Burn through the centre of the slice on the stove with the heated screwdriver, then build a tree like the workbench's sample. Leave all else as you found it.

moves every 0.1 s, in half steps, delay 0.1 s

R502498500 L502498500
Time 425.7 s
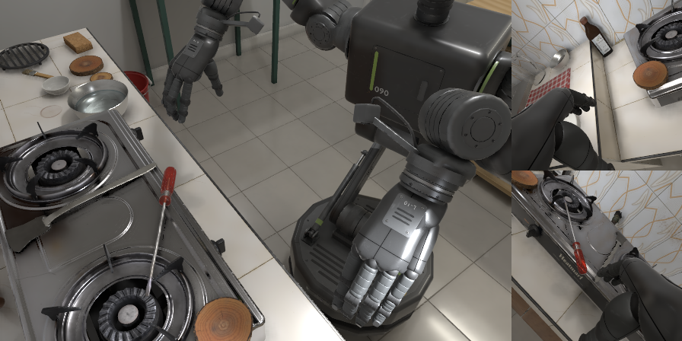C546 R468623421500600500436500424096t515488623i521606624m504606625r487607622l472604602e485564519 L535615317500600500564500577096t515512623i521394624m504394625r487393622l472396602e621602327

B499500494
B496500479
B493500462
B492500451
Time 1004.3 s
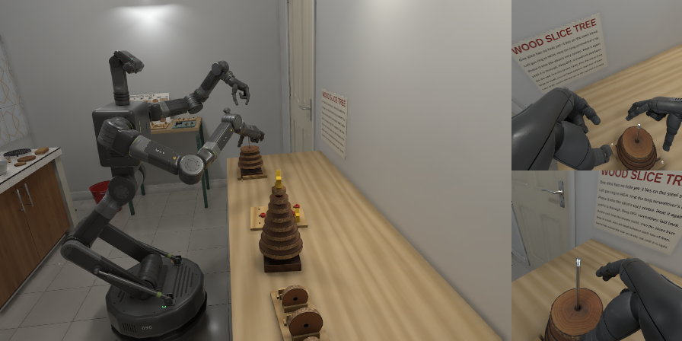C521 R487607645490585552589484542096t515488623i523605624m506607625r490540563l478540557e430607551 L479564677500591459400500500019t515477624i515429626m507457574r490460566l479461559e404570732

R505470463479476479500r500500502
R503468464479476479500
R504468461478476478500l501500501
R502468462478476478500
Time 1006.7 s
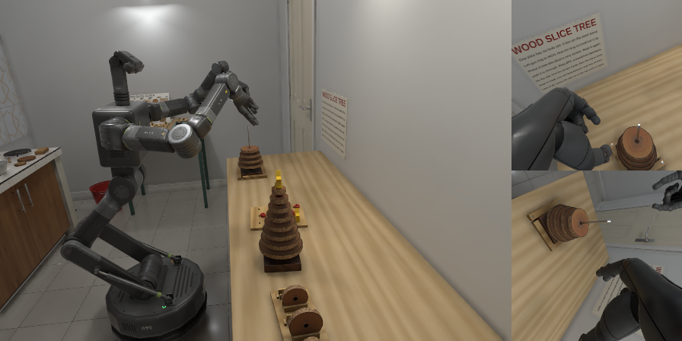C521 R496573597563576488491522597096t515488623i523606624m506607625r490540566l479540559e433572528 L479564677500591459400500500019t515477624i515429626m507457574r490460566l479461559e404570732

R502476462480478481500
R501484477489486488500
hold
R499498498
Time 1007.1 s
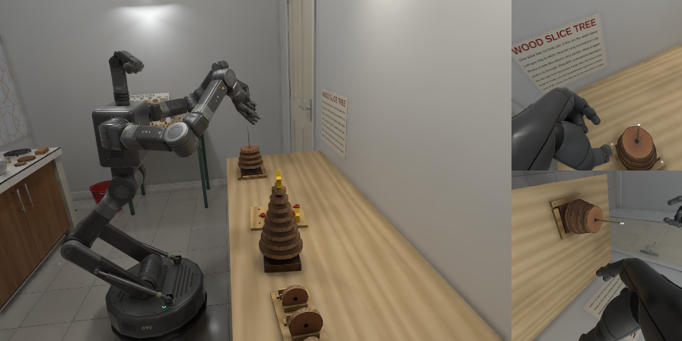C521 R497569591573568489482534592096t515488623i523606624m506607625r490540566l479540559e431569525 L479564677500591459400500500019t515477624i515429626m507457574r490460566l479461559e404570732

hold
R498496497499498498500
R499488482491490491500
R500478468483482482500
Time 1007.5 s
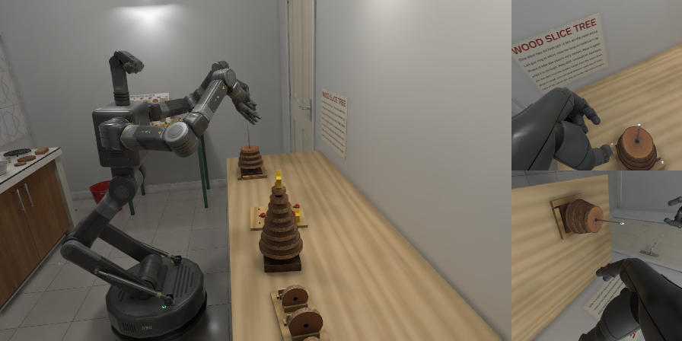C521 R497568590573567489481535592096t515488623i523606624m506607625r490540566l479540559e431569524 L479564677500591459400500500019t515477624i515429626m507457574r490460566l479461559e404570732

R501474461479476479500
R502476462479476479500
R502478467483480482500
R502482474486486487500
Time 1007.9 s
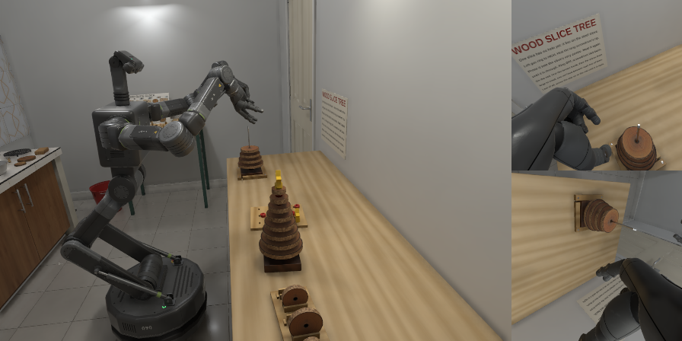C521 R498563583584554493473552581096t515488623i523606624m506607625r490540566l479540559e429567520 L479564677500591459400500501019t515477624i515429626m507457574r490460566l479461559e404570732

R501488486492492493500
hold
hold
hold
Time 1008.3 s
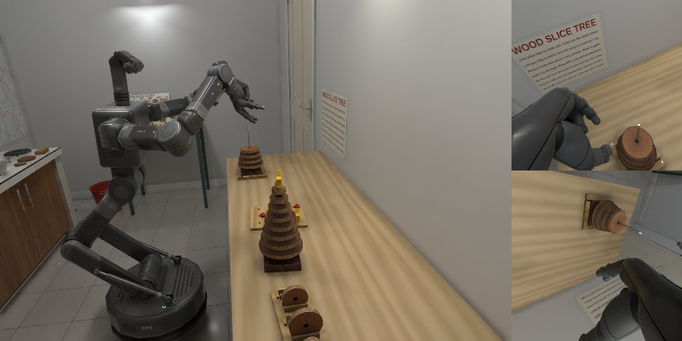C521 R499561580586550495472557577096t515488623i523606624m506607625r490540566l479540559e428566518 L479564677500591459400500500019t515477624i515429626m507457574r490460566l479461559e404570732

hold
hold
R496500500
hold
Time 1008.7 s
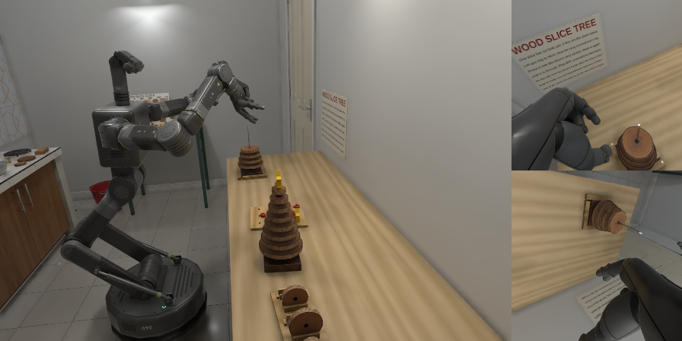C521 R498562580586550495472557577096t515488623i523606624m506607625r490540566l479540559e428566518 L479564677500591459400500500019t515477624i515429626m507457574r490460566l479461559e404570732

hold
hold
B500498500
B501492500
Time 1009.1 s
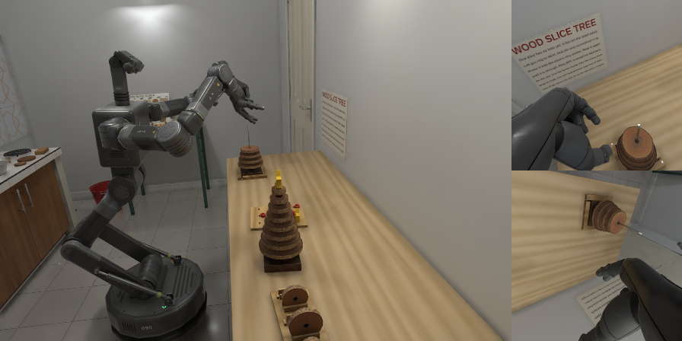C521 R498562580586550495472557577096t515488623i523606624m506607625r490540566l479540559e428567518 L479564677500591459400500500019t515477624i515429626m507457574r490460566l479461559e404570732

B503484500
B504475500
L501496490502500499500 B505466500
L500496491 B507459500
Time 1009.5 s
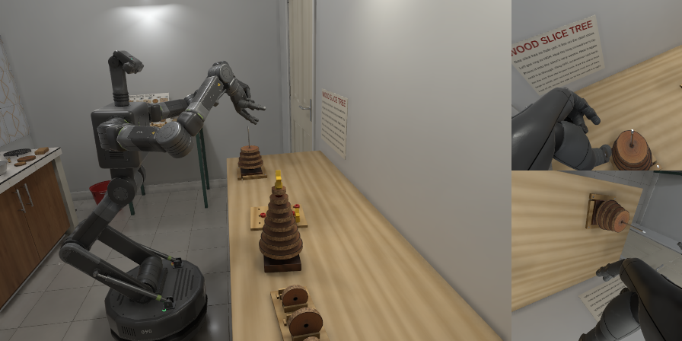C521 R500562573586550495472557577096t515488623i523606624m506607625r490540566l479540559e429567512 L481564670500591459400500500019t515477624i515429626m507457574r490460566l479461559e406570726

B508453500
B509447500
B509441500
B510437500
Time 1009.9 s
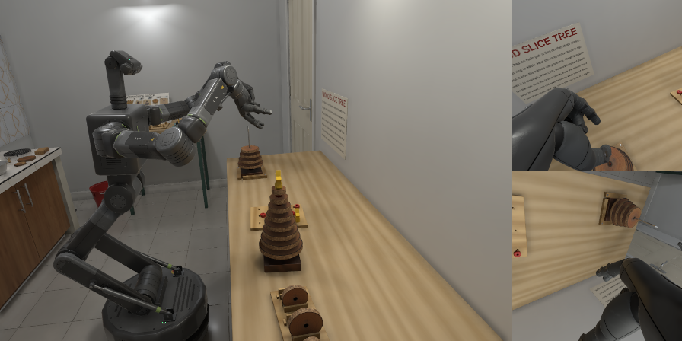C521 R505562552586550495472557577096t515488623i523606624m506607625r490540566l479540559e434567493 L486564649500591460400500500019t515477624i515429626m507457574r490460566l479461559e411570706

B511434500
B511433500
B511431500
B511431500
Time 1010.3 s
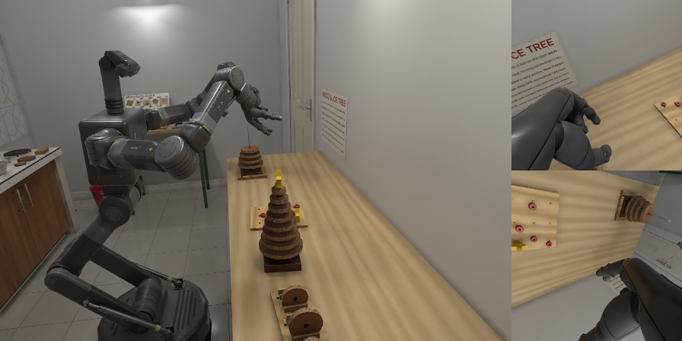C521 R512562524586550495472557577096t515488623i523606624m506607625r490540566l479540559e441567466 L493564621500591460400500500019t515477624i515429626m507457574r490460566l479461559e417570679

B511432500
B511434500
B510439500
B509444500
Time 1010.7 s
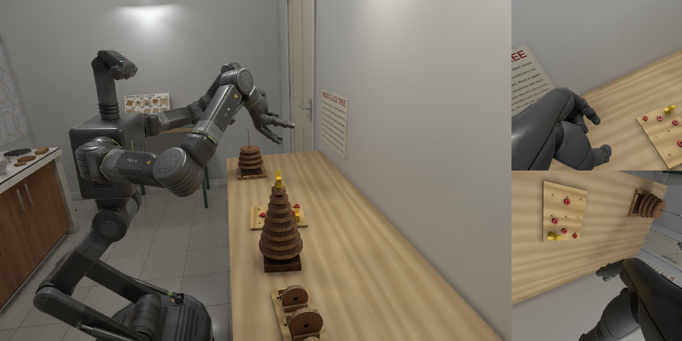C521 R519562496586550495472556578096t515488623i523606624m506607625r490540566l479540559e448566437 L500564592500592460400500500019t515477624i515429626m507457574r490460566l479461559e424570651

B509448500
B508454500
B506461500
B505469500
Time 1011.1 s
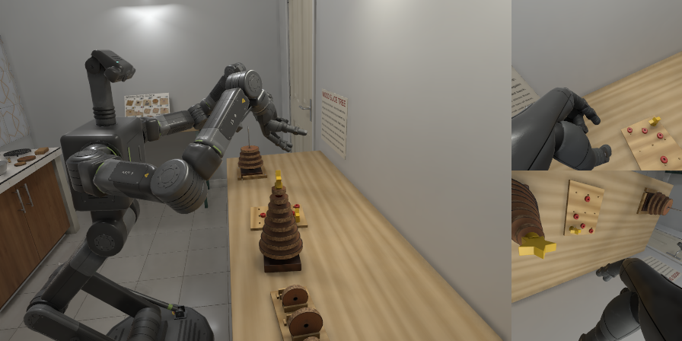C521 R525562473586550495472556578096t515488623i523606624m506607625r490540566l479540559e454567411 L506564569500592460400500500019t515477624i515429626m507457574r490460566l479461559e431570625

B504477500
B502486500
B501494500
hold
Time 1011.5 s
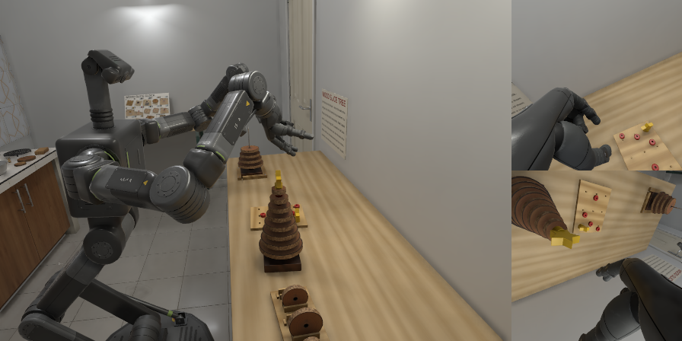C521 R527562466586550495472556578096t515488623i523606624m506607625r490540566l479540559e456566405 L507564562500592460400500500019t515477624i515429626m507457574r490460566l479461559e432570619

R497496504
hold
hold
hold
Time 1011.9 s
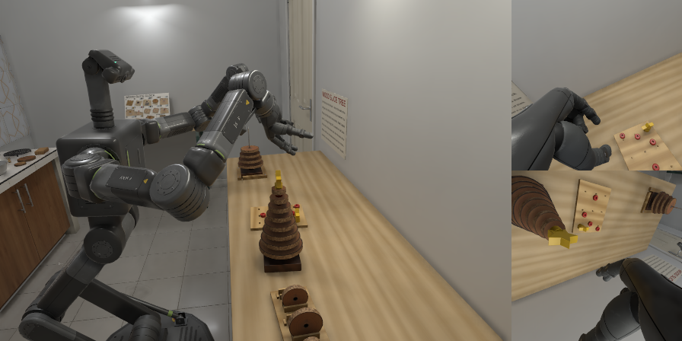C521 R527562467586550495472557577096t515488623i523606624m506607625r490540566l479540559e456566405 L507564563500591460400500500019t515477624i515429626m507457574r490460566l479461559e432570618

R492498473505502504500t500505501i500495501m500494500
R486498446509506509500t500511501i500489501m500489500
R480498419514508513500t500511501i501488501m500488500
R475500406516510516500t500512500i501489500m500488500
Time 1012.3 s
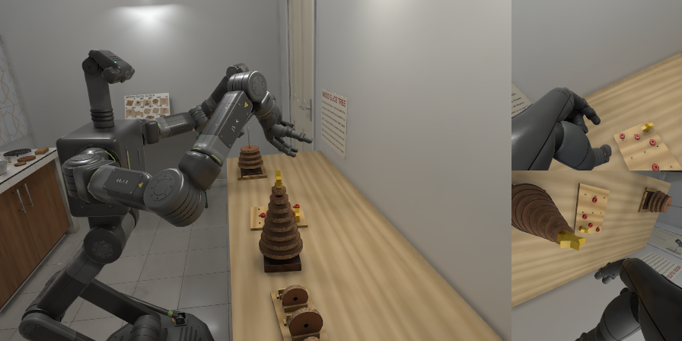C521 R525562457583555495471550582083t515498624i523595626m506597625r490540566l479540559e452568399 L507564563500591460400500500019t515477624i515429626m507457574r490460566l479461559e432570618

R474500395520512519500t500512500i500489500m500488500
R475500393520512519500t500512500i500489500m500488500
R476500390520512519500t500513500i500489500m500488500
R474500391518512520500t500511500i500489500m500488500
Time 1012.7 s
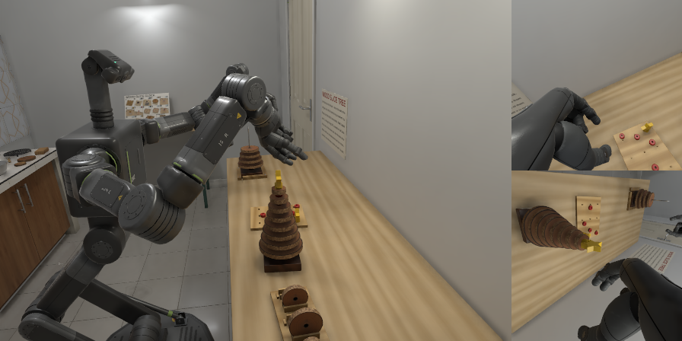C521 R519563435575567497473534590054t515512625i524581626m506582625r490540566l479540559e443570388 L507564563500592460400500500019t515477624i515429626m507457574r490460566l479461559e432570618

R474500391518512520500t500510500i500488500m500488500
R474500391518512520500t500509500i500494500m500495500e461494467
R475500393520512519500t500502500i500494500m500495500e463488470
R475500393520512519500t500503500e472490479 L500502500500498500500
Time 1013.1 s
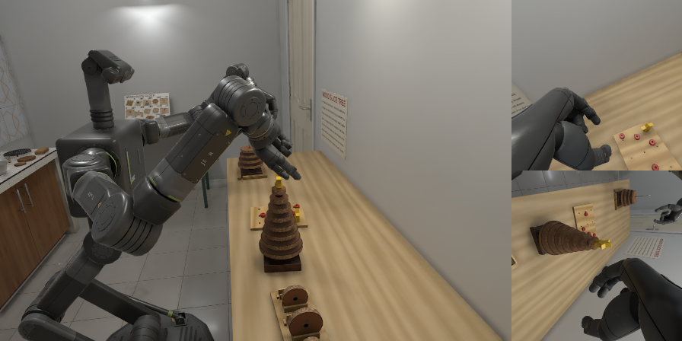C521 R514564411564577501477517596033t515523625i524571626m506571625r490540566l479540559e434570381 L507564563500592460400500500019t515477624i515429626m507457574r490460566l479461559e433570618

R476504399517510518500i500497499 L508520493500492500500
R477510405516510516500t501508499i500496499m500497499r500500498l500500499 L517542486500486500500
R482524423512508514500t500501500i500499500m500499500r500500501l500499501 L528560480500478500500
R485538444509506511500t501500500i500501500r500500501 L535574476500474500500
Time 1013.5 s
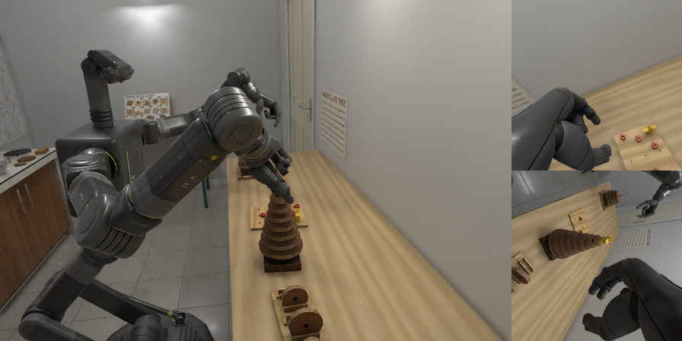C521 R509566393556583507482504598025t515527624i524567625m506568625r490540565l479540559e431569379 L510570561503592460400500493019t515477624i515429626m507457574r490460566l479461559e433572618

R490556469504504507500t500498500r500500501 L539584471500470500500
R495568487 L540588469499468498500
R498578497500502500500 L540590469499468498500
R497578502 L541588470500470500500
